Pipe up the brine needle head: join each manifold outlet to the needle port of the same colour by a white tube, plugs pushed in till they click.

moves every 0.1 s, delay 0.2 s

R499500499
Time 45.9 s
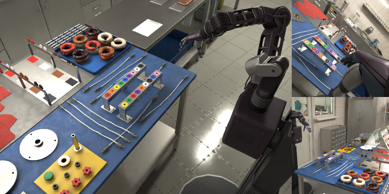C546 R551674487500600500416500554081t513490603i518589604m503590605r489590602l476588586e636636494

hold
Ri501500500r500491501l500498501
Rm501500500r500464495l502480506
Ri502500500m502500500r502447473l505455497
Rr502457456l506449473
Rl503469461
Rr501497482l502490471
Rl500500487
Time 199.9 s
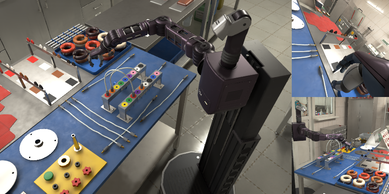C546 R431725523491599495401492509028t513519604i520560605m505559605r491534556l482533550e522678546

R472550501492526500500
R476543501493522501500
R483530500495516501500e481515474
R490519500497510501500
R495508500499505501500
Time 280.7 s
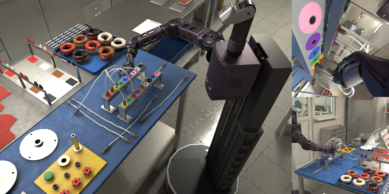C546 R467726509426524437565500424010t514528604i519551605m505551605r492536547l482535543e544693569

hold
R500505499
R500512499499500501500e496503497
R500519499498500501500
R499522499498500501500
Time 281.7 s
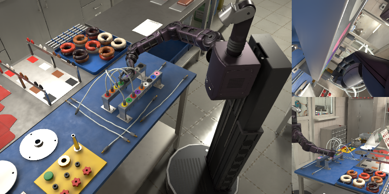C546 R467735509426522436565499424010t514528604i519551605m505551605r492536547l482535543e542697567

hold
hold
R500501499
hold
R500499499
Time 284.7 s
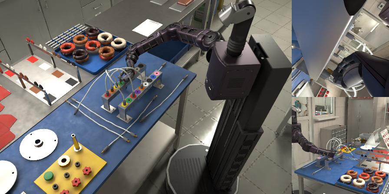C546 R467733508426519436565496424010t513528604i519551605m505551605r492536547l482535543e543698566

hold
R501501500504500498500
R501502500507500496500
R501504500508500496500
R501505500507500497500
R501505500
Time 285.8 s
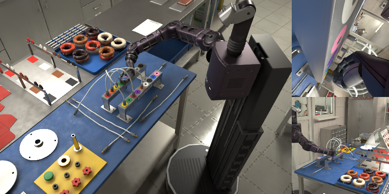C546 R467736509427530438565500424010t513528604i519551605m505551605r492536547l482535543e542696567

R500502499t504531484i498484493m500485492
R500504499t504533482i498483492m500484491
R500507499t504534482i497482492m500483491
R500508499t505534482
R499509499
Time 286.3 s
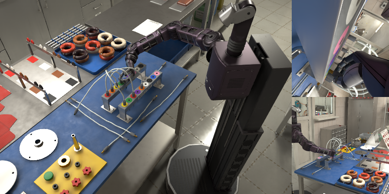C546 R467737509427529438565500424009t512529604i520550605m502551605r492536547l482535543e542696567

R498509500
R498508500t509534481i500482492m496482490
R498505500
hold
Rt511535481i503481491m500483491
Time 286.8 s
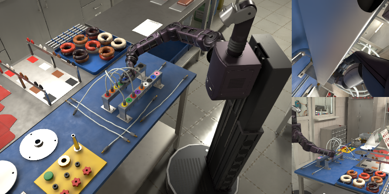C546 R467739509427529438565500424009t509529604i516550604m507551604r492536547l482535543e541698566

hold
Rm501484492
hold
Rm503486493
Rt509534482m503486493
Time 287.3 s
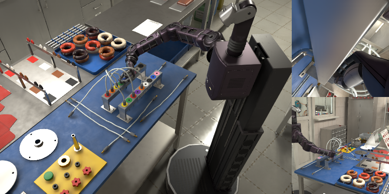C546 R467739509427529438565500424009t509528604i515550604m502550604r492536547l482535543e541698566

Rt504518494i501490496m500493497
R500503499t499500500i499500500m496499500
R500501498t500498500i499502500m497502500
R501500498t501496500i499504500m498504500
hold
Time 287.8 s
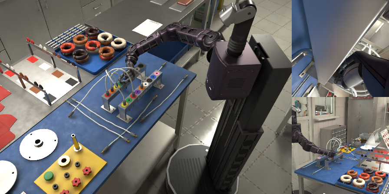C546 R467740509427529438565500424011t509527604i515551604m502551605r492536547l482535543e541698566

R501499499m500501500
Rt501498500i502499501m501500500r500499502l500500501
Rt502499500i503500501m502500500r500498503l501498503
R500497498i503500500m503501500r500498506l500498504
R500494498500500501500t502500500i502501500m503501500l500499502
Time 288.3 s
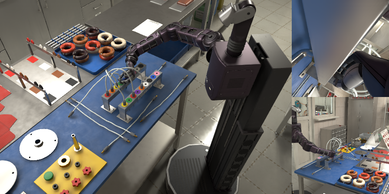C546 R467740509427530438565500424019t510523604i515554605m501554605r492536547l482535543e541698566

R499488497499500502500i503501500m502501500l500500501
R499483497497500503500m502501500r500500502l500500501
R498482496497500503500
R497485496498500502500r500500502l500500501
R497490496l501500503
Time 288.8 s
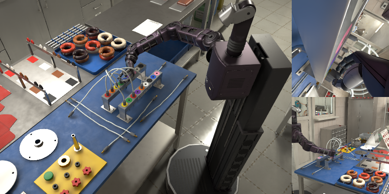C546 R466736508427527438565500424020t512523604i519555605m505555605r492534553l482533547e542697566

hold
hold
Rt500501500i500499500
Rt500505500i500495500m500496500
hold
Rt500505500i500495500m500496500
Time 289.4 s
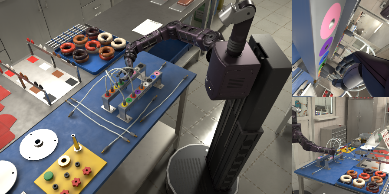C546 R465732507426525437565500424020t512523604i520555605m505556605r492534555l482533550e542696567

Rt500505500i500495500m500496500
Rt500504500i500495500m500496500
Rt500505500i500495500m500495500
Rt501505500i500495500m500495500
Rt501506500m500495500
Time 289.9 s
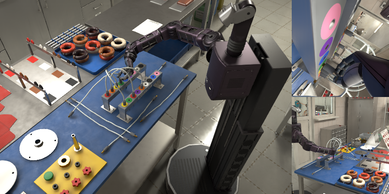C546 R465732507426525437565500424006t512530605i520547605m505549605r492534555l482533550e542696567

Rt501507499i499499499m500495500
Rt501508499i499499499m500495500
Rt501504499m500494500
Rt501508498i499495499m499497498
Rt501513496i499492498m499494497r500500498l500500499
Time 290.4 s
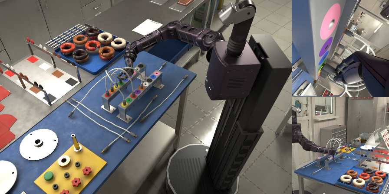C546 R465732507426525437565500424001t512532606i520547606m506544606r492534555l482533550e542696567

Rt502514495i499491497m499494496l500500498
Rt502513496r500500497
Rl500500498
R501500500t502515495i497491497m499493496r500500498l500500498
R501502500t502518494i497490497m499492496r500500498
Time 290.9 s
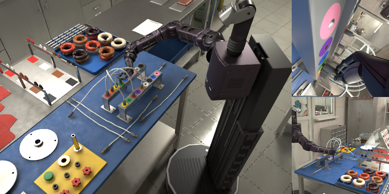C546 R465732507426525437565500424000t512533605i521546606m506543606r492534553l482533549e542696567

R501505501t502519493i496489496m498491495r500500498l501500498
R501508501t502521492i496488495m498491495r500500498
R501511501500500500500t503523491i496487495m498490495r500500498l500500498
R500513501m500490494r499500498l500500498
R500515501t504523491
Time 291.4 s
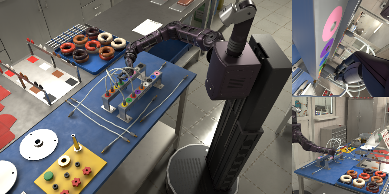C546 R465732507426524437565500424000t511533605i520546606m504543606r492534550l483533546e542696566

R499516501r500501499l500501499
R499518502r500501499
R498515501l500501499
Rm497490495r500501499
Rl500501499
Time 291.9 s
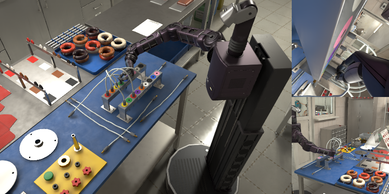C546 R466735508426523437565499424000t509535605i519546607m507542605r492534548l482534544e541698565

Rr500501499
hold
hold
hold
R500511501t507517494i500489496m500493496r500500501l500500501
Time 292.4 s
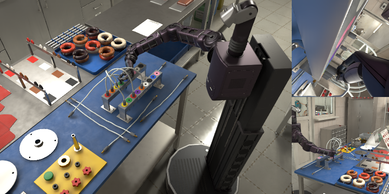C546 R465735508426523437565499424000t507535605i518546607m505543606r492536547l482535543e541698565

R500509501t506503498i501500498m501503498r500499503l501498502
R500505501t506488500i502512500m500514500r500498507l501497504
R502501500t505483500i501513499m500516500r500499505l500499504
R503496500t504483500i501513499l500499503
R503488498t501491500i500506499r500500502
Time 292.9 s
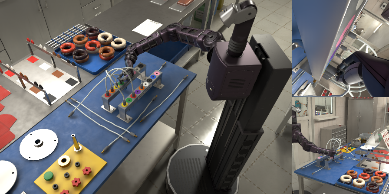C546 R465735508426523437565499424003t510533604i519549606m506547605r492534550l482533545e541698565

R503490497t500498500i500501500l500500501
R502493497r500500502l500500501
Rl500500501
R501498500l500500501
R503498502l500500501
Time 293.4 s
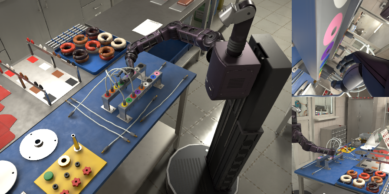C546 R466732508426525437565500424029t513519604i520560605m505559605r492534554l482533548e542696567

R506496503
R509493506
R510489509500501500500
R505483513500505501500
R497478514499509502500
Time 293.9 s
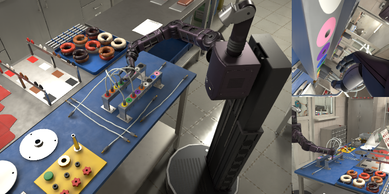C546 R468731509426525437565500424028t513519604i520560606m505559605r492534555l482532549e544695568

R484471514498516503500
R473465514498521503500
R462461514498526504500
R456458514498528505500
R452457514498530505500
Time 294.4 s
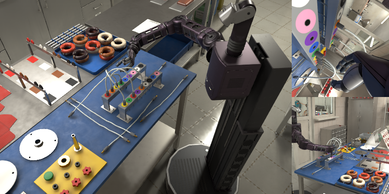C546 R463720517415521452549500413028t513519604i520560606m505559605r492534555l482532549e550690573

R451456515499531505500
R452458513499530505500
R454459512500529506500
R459463510500525505500
R465468509501522505500
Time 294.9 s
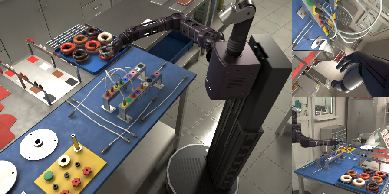C546 R440700526401514496504499400028t513519604i520560606m505559605r492534555l482532549e545685571

R475477507501516503500
R484486504501511502500
R493492502
hold
hold
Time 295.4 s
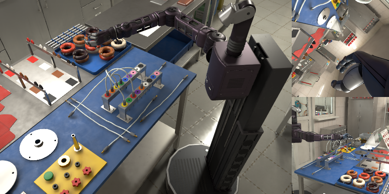C546 R425686531404507528472499404028t513519604i520560606m505559605r492534555l482532549e535674565

hold
hold
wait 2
B501503499
B504508496
B507515493
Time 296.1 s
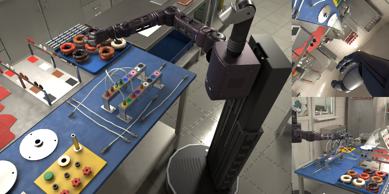C546 R424685531405507529471499404028t513519604i520560606m505559605r492534555l482532549e534673565

B510522490
B513528487
R500499497 B516534484
B519539482
B521543480
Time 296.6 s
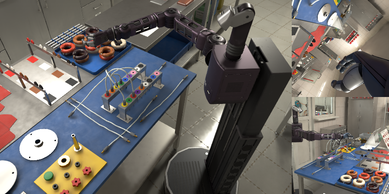C546 R423686527405507532468499405028t513519604i520560606m505559605r492534555l482532549e534673558

B524548477
B526553475
B528558472
B529560471
B531563470
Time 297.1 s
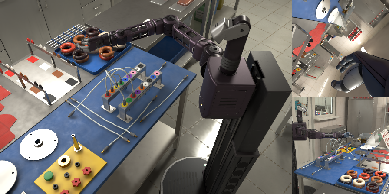C546 R419686518408507539461499408028t513519604i520560606m505559605r492534555l482532549e531673539

B533566469
B534568468
B534569467
B534569467
B534569468
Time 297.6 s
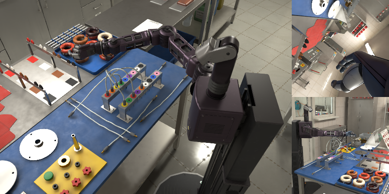C546 R411686504413507548451499413028t513519604i520560606m505559605r492534555l482532549e526673513

B535570467
B534568468
B533566469
B531564470
B530561471
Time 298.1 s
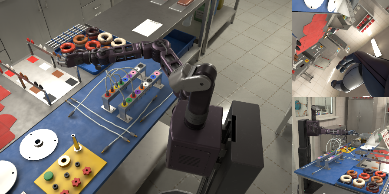C546 R401685489419507558441499419028t513519604i520560606m505559605r492534555l482532549e516673485

B529558472
B527553474
B524549476
B521545479
B519541481
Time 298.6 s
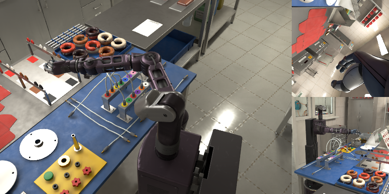C546 R391686478425507566433499425028t513519604i520560606m505559605r492534555l482532549e505673463

B517535484
B514529486
B511523489
B508517492
B505511495
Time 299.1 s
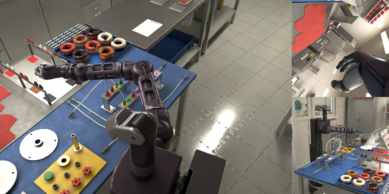C546 R384686471430507571429499430028t513519604i520560606m505559605r492534555l482532549e497674448

hold
hold
hold
hold
hold
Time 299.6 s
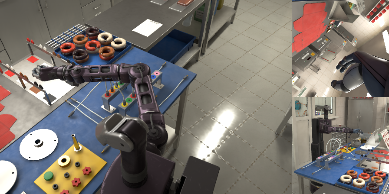C546 R382686470431507572428499431028t513519604i520560606m505559605r492534555l482532549e495674445

hold
hold
hold
R499501499499502499500
R497503500498506499500
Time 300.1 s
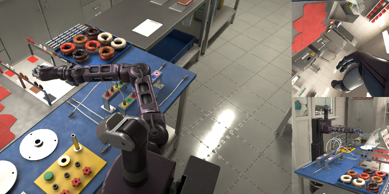C546 R382686470431507572428499431028t513519604i520560606m505559605r492534555l482532549e495673445

R493505501495512497500
R490509502492518496500
R487512504489524495500
R485516506487528495500
R483517507486530496500
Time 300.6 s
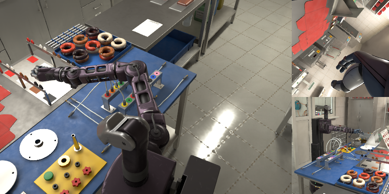C546 R380688471442514580419498441028t513519604i520560606m505559605r492534555l482532549e490669444

R482517508485531498500
R483517507484531499500
R486518507484531501500
R494522506483530502500
R504527505481530503500e466514476
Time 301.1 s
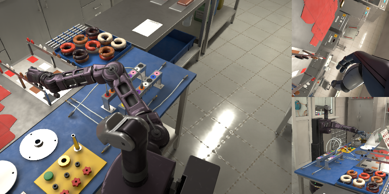C546 R374697476485537592401494487028t513519604i520560606m505559605r492534555l482532549e468665435

R518532502480528504500e483511487
R529535500479526505500
R540539499478525507500
R546541499478524508500
R548542498479524510500
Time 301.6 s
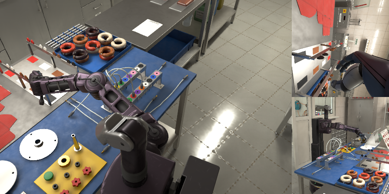C546 R379712477523564573407493535028t513519604i520560606m505559605r492534555l482532549e456671427

R548541497480523511500
R543536497482521511500
R537532497485518510500e528510515
R526522498490514508500e520505509
R517514498494509505500
